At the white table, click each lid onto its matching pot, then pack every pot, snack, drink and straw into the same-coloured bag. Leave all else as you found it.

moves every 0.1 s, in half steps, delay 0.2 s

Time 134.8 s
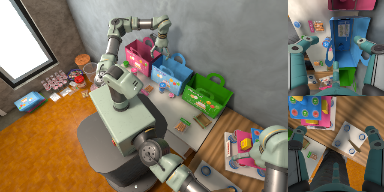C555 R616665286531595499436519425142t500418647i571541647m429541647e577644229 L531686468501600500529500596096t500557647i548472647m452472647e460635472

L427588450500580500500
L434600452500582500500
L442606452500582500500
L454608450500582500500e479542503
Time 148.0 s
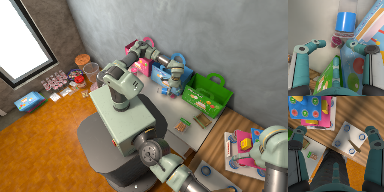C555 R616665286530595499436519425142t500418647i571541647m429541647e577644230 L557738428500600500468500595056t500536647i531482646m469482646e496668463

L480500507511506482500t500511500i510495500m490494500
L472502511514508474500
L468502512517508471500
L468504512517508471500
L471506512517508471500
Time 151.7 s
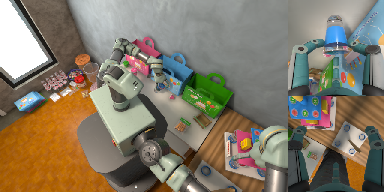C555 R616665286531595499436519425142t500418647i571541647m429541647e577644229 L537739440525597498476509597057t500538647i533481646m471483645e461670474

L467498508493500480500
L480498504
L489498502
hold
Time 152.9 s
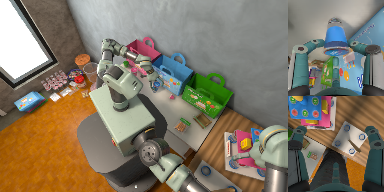C555 R616665286530595499436519425142t500418647i571541647m429541647e577644230 L529738442541591489479521595057t500538647i533481646m471483645e441671473

L438490517500500484500
L438496517498500486500
L442502516499500487500
L451506514499500490500
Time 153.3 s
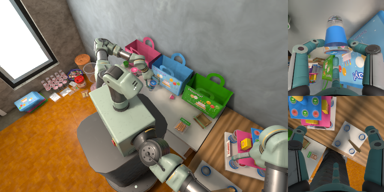C555 R616665286531595499436519425142t500418647i571541647m429541647e577644230 L521736444547587488481523595057t500538647i533481646m471483645e428668471

L463508509501500492500
L474508507
Li496502499
L491502502t500497499i497502499
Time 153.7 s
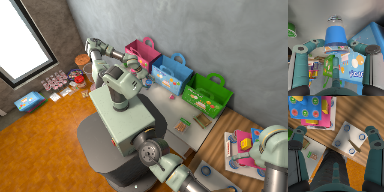C555 R616665286531595499436519425142t500418647i571541647m429541647e577644230 L513737447553584488482525595058t500538647i533481646m471483645e416665467

L497500500t500499500i499501500
L499500498t500501500i501500500m499500500
Lt500503500i502500500m498499500
Lt500504500i503499500m497498500
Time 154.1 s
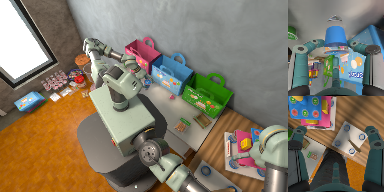C555 R616665286531595499436519425142t500418647i571541647m429541647e577644230 L511738448554583488482525595058t500538647i533480646m471483645e414665466

Lt500505500i504498500m496497500
Lt500510500i510495500m488493501
Li508495500
hold
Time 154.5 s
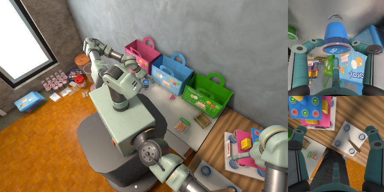C555 R616665286531595499436519425142t500418647i571541647m429541647e577644230 L512738448554583488482525595065t500542647i536479646m468481646e414665466

Lm496498500
L499498498
hold
L499498496
hold
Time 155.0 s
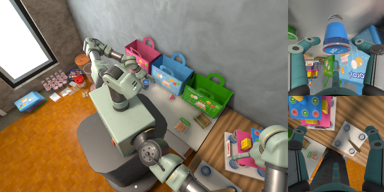C555 R616665286531595499436519425142t500418647i571541647m429541647e577644230 L512738448554583488482525595085t500550647i544475646m457475646e414665466

hold
hold
L526484490499500498500
L555470481499502496500
L587460469498504494500
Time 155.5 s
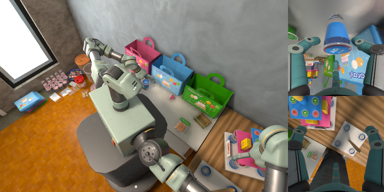C555 R616665286531595499436519425142t500418647i571541647m429541647e577644230 L512738447554583488482525595085t500550647i544475646m457475646e415665466

L605458459496504493500t500496500i496502500m504502500
L612464449494506490500t500493500i495503500m505503500e609528530
L617470442494508487500t500497500m504503500e613528526
L616484441493510483500t500497500e611536517
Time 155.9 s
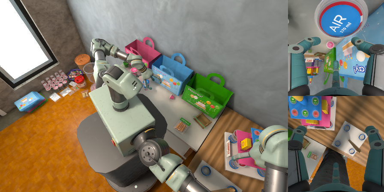C555 R616665286531595498436519425142t500418647i571541647m429541647e577644230 L526732442556581486485527595081t500548647i542475646m458475646e425668470

L613498441491512478500t500495500i496503500m504503500e603544508
L595520448489514475500i496503500e579552499
L574536457489514475500t500498500i498501500m502501500e556552494
L547546472490512477500t500497499i496502499m504502499
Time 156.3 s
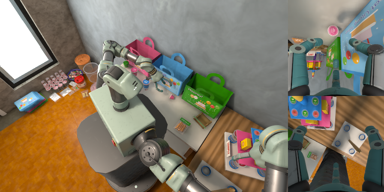C555 R616665286531595499436519425142t500418647i571541647m429541647e577644230 L545730432563575478493533594070t500543647i538478646m462478647e443674473

L524544485494508481500i498501500m502501500
L509530495497504487500t500497500i497502500m504502500
Lt500501501i500500501m500500501
hold
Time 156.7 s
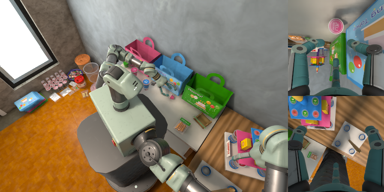C555 R616665286531595499436519425142t500418647i571541647m429541647e577644230 L554737427569566470504538592063t500539646i534480646m466480646e450682472

Lt500501500m499499500
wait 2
L505520496500504500500
L510540494500508500500
L516556491500510500500
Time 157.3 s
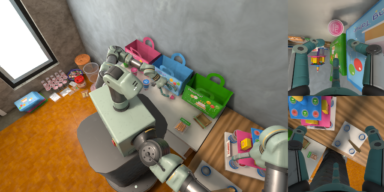C555 R616665286530595499436519425142t500418647i571541647m429541647e577644230 L554738427571564470505538592063t500540647i534480647m466480647e449684471

L517556493
L515546492500504500500
L509534495t500496500i496502500m503502500
L505520496t500488500i489506500m510506500
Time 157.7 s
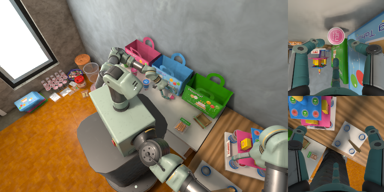C555 R616665286531595499436519425142t500418647i571541647m429541647e577644230 L556746426569564467509538592064t500540647i534480647m466480647e453687470

Lt500488500i489506500m510506500
Lt500488500i489506500m510506500
L499498498t500498499i497502499m502501499
Lt500497498i495504497m503502498
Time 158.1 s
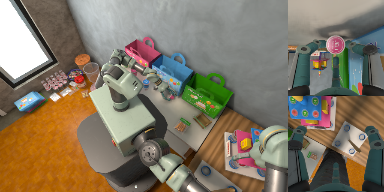C555 R616665286531595499436519425142t500418647i571541647m429541647e577644230 L558751425569564466509538592046t500530647i527484647m473484647e455690469

hold
Lt500495499i495504498m504503499
hold
hold
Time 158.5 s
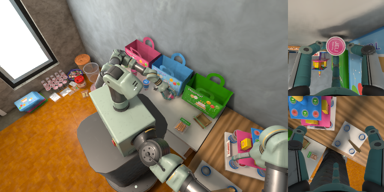C555 R616665286531595499436519425142t500418647i571541647m429541647e577644230 L558751425569564466509538592037t500527646i522486646m478487645e455690469

Li497505499
L493480498e502484506
L486448496500500503500
L463416503502498509500
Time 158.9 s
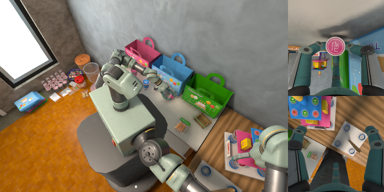C555 R616665286530595499436519425142t500418647i571541647m429541647e577644230 L558751425569564466509538592034t500526646i522486646m480489645e455690469

L431396515507496520500
L404392536514496531500
L391398561520498535500
L390406581525502537500e433396508
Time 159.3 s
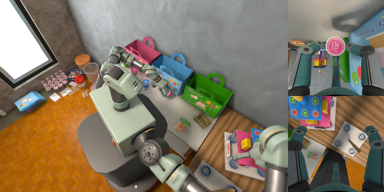C555 R617665286530595499436519425142t500418647i571541647m429541647e577644230 L553740426566568468507537593034t500526646i523486646m481489645e451683471

L393410594526504539500
L400412601527506540500
L407412609528508542500
L417414618531512545500
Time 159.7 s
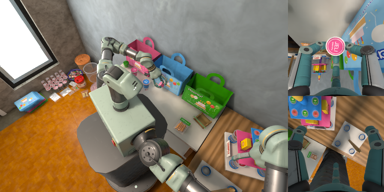C555 R616665286531595499436519425142t500418647i571541647m429541647e577644230 L536725438551583478500525597034t500526646i523486646m481489645e440666474

L427418626532514546500
L440426635531516547500
L453434643532516549500e546438504
L463442649532516552500
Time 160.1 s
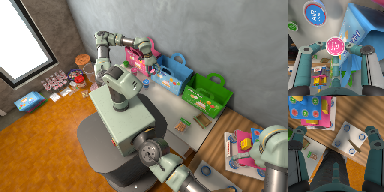C555 R616665286531595499436519425142t500418647i571541647m429541647e577644230 L521712457530595492501508600034t500526646i523486646m481489645e434656473

L469446655532516552500
L467452657531514553500
L463458655529514554500
L458474646528514550500
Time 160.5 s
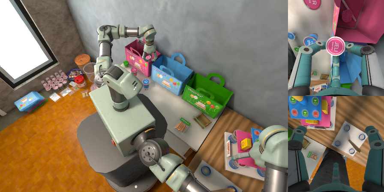C555 R616665286531595499436519425142t500418647i571541647m429541647e577644230 L514702482503600508511491599034t500526646i523486646m481489645e442646474

L453496629523512544500
L454518602518510532500
L460536570
L472538541506504510500
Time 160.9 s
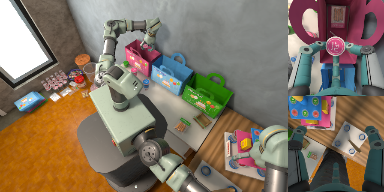C555 R616665286531595499436519425142t500418647i571541647m429541647e577644230 L508698506477594524522481596034t500526646i523486646m481489645e453639473

L482526519
hold
Li497506498
hold
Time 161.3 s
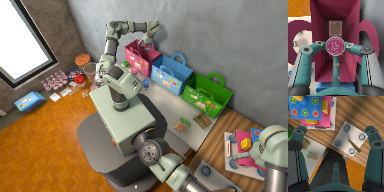C555 R616665286531595499436519425142t500418647i571541647m429541647e577644230 L503704516469591529527479594034t500526646i523486646m481489645e455641473

hold
L488526508497500497500
L478556517496500495500
L463592530493500492500
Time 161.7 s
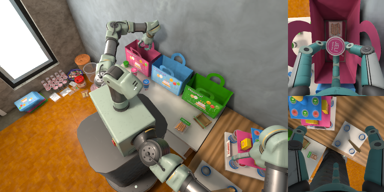C555 R616665286531595499436519425142t500418647i571541647m429541647e577644230 L502704516469591529527479594034t500526646i523487646m481489645e455641473

L455614537491500489500
L452622539491500487500
L452620537492500488500
L458606531494500490500
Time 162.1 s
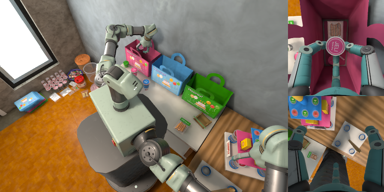C555 R616665286531595499436519425142t500418647i571541647m429541647e577644230 L498717520472593526526481595034t500526646i523487646m481489645e452648474

L464588526493500492500
L473564521495500494500
L481544514496500495500t500497499i497504499
L488526508t500499500i499501500
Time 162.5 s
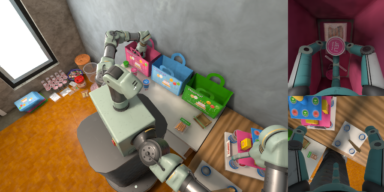C555 R616665286531595499436519425142t500418647i571541647m429541647e577644230 L492736526477595521525485596034t500526646i523487646m481489645e449659475

Lt500501500i501500500m499500500
Lt500502500i502499500m498499500
Lt500504500i503499500m496498500
Lt500504500i504498500m496497500
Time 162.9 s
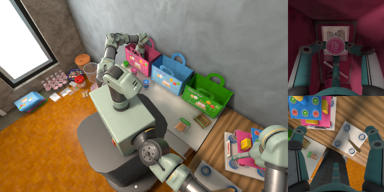C555 R616665286531595499436519425142t500418647i571541647m429541647e577644230 L489742528479596519525486596035t500527646i524486647m481489645e449662475

Lt500509500i508496500m490494501
Lm491494502
Lm492495501
L502486496t500502500m496497501
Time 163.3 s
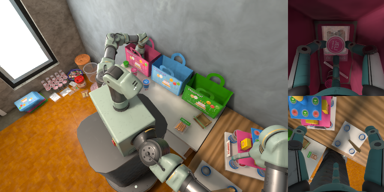C555 R616665286531595499436519425142t500418647i571541647m429541647e577644230 L489742528479596519525486596046t500532646i528483647m475486645e449662475

L508456491
L517420483
L523384475
L529360469
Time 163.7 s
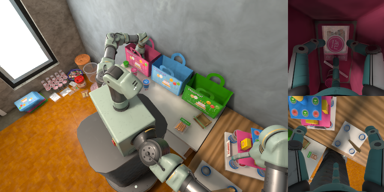C555 R616665286531595498436519425142t500418647i571541647m429541647e577644230 L490740528479596519525486596059t500537646i533481647m468481646e449661475

L530348468
L530344468e509420492
L526344469499498498500
L515346463496496495500t500507500i506497500m494497500
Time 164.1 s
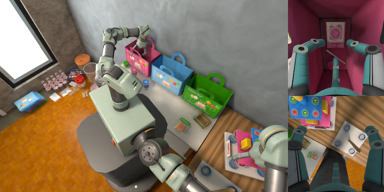C555 R616665286531595498436519425142t500418647i571541647m429541647e577644230 L494720523480596520525486596059t500538646i533481647m468481647e447652475

L494358444495492491500t500508500i506496500m493496500
L468380421494488490500
L441418397494482487500
L424456380494478487500
